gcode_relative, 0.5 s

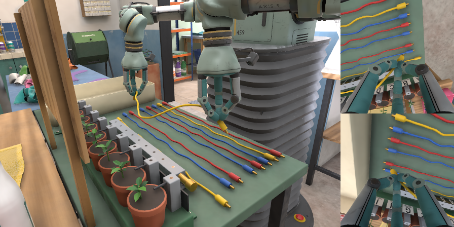R 468 -220 103, 5 -10 -99, 25 97 -8, 0, tips 0 -7 147, 7 3 148, -8 3 148. L 466 205 141, 4 10 -99, -26 96 9, 0, tips 0 8 146, 8 -3 147, -8 -3 147. Base. Camera 826 552 348, -51 -77 -38, -82 57 -5

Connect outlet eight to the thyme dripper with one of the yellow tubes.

T1 G91 G1 X30.7 Y35.8 Z25.2 A22.0 B-3.0 C-7.1 S0.0
T2 G91 G1 X30.7 Y-104.8 Z35.8 A-22.0 B-3.6 C6.7 S0.0
